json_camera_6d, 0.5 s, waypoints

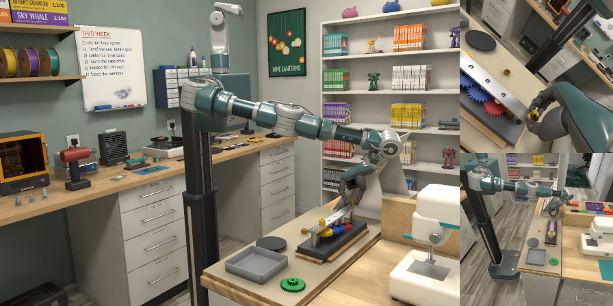R 406 157 1283, 4 98 21, -83 -9 55, 13, tips 16 32 124, 25 61 126, 6 60 125, -10 42 56, -22 41 51. Base. Camera 550, -5 -98 -20
{"arm": {"position": [0.406, 0.157, 1.283], "rotation": [-0.559, 0.199, -0.805, -0.828, -0.086, 0.554], "gripper": 0.013, "thumb": [0.016, 0.032, 0.124], "index": [0.025, 0.061, 0.126], "middle": [0.006, 0.060, 0.125], "ring": [-0.010, 0.042, 0.056], "little": [-0.022, 0.041, 0.051]}, "base": [0.000, 0.000, 0.000]}

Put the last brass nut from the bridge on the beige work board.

{"arm": {"position": [0.406, 0.150, 1.280], "rotation": [-0.485, 0.198, -0.852, -0.874, -0.067, 0.482], "gripper": 0.000, "thumb": [0.014, 0.041, 0.122], "index": [0.023, 0.055, 0.124], "middle": [0.006, 0.058, 0.124], "ring": [-0.011, 0.043, 0.056], "little": [-0.021, 0.041, 0.051]}, "base": [0.000, 0.000, 0.000]}
